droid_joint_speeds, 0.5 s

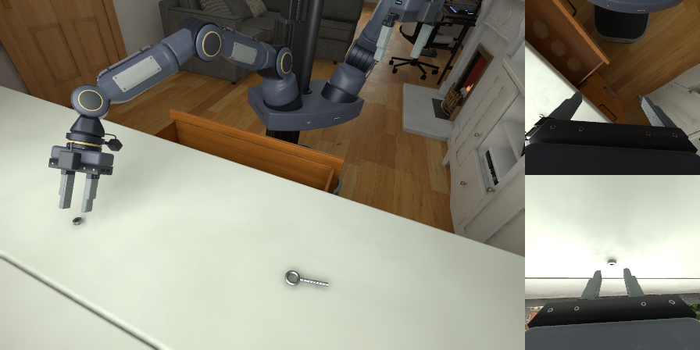R joints 58 52 -14 37 37 43 -54, 457 -833 254, 57 -34 -75, 51 86 0, 40. L joints -44 38 -2 56 -14 100 41, 444 -42 520, 0 0 -100, 0 100 0, 110. Torso joints 320. Camera 944 -618 694, -68 31 -66, 37 93 6

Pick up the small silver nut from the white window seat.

[-0.06, 0.07, -0.10, -0.07, -0.05, -0.03, 0.21, 0.64, 0.00, 0.00, 0.00, 0.00, 0.00, 0.00, 0.00, 0.00, 0.000]
